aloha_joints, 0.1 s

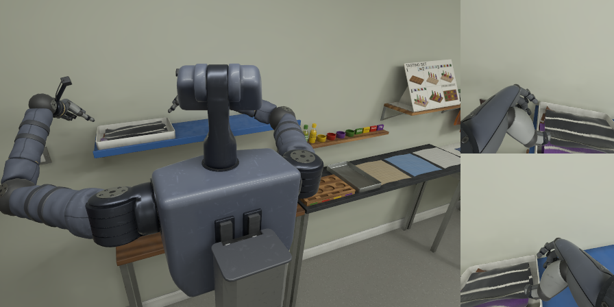R joints 94 26 -75 83 47 -59 102, 725 -23 1455, 41 63 -66, 89 -42 16, 43, tips 14 8 124, 15 87 126, 7 44 74, -10 41 66, -21 39 59. L joints 77 49 -43 75 70 -58 53, 729 314 1456, 40 -64 -66, -90 -39 -16, 43, tips 15 -7 125, 15 -87 126, 6 -43 74, -10 -41 65, -22 -39 59. Torso joints 934. Base. Camera -455 174 1816, 83 -32 -45, -37 -93 -1
[1.337, 0.851, -0.745, 1.310, 1.228, -1.009, 0.927, 0.45, 0.015, -0.007, 0.125, 0.015, -0.087, 0.126, 0.006, -0.043, 0.074, -0.010, -0.041, 0.065, -0.022, -0.039, 0.059, 1.647, 0.452, -1.310, 1.448, 0.824, -1.024, 1.788, 0.45, 0.014, 0.008, 0.124, 0.015, 0.087, 0.126, 0.007, 0.044, 0.074, -0.010, 0.041, 0.066, -0.021, 0.039, 0.059, 0.934, 0.000, 0.000, 0.000]

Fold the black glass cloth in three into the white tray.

[1.319, 0.902, -0.732, 1.397, 1.243, -1.047, 0.964, 0.56, 0.015, 0.000, 0.124, 0.015, -0.093, 0.126, 0.007, -0.043, 0.074, -0.010, -0.041, 0.066, -0.022, -0.039, 0.059, 1.651, 0.484, -1.297, 1.534, 0.839, -1.082, 1.807, 0.56, 0.015, 0.000, 0.124, 0.015, 0.093, 0.126, 0.007, 0.044, 0.073, -0.010, 0.040, 0.066, -0.021, 0.039, 0.059, 0.934, 0.000, 0.000, -0.001]
